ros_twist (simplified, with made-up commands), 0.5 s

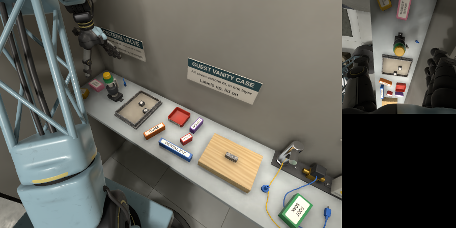R 620 463 242, 0 2 -100, 100 -10 0, 152, tips 0 -92 176, 30 90 178, 0 90 178, -30 90 178. Camera 102 -169 745, 55 29 -78, 41 -91 -5

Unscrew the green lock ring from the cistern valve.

twist: {linear: {x: 0.000, y: 0.003, z: -0.015}, angular: {x: -0.02, y: 0.00, z: -0.04}}
gripper: {position: 0.152}
thumb: {thumb_x: 0.000, thumb_y: 0.000, thumb_z: 0.000}
index: {index_x: 0.000, index_y: 0.000, index_z: 0.000}
middle: {middle_x: 0.000, middle_y: 0.000, middle_z: 0.000}
ring: {ring_x: 0.000, ring_y: 0.000, ring_z: 0.000}
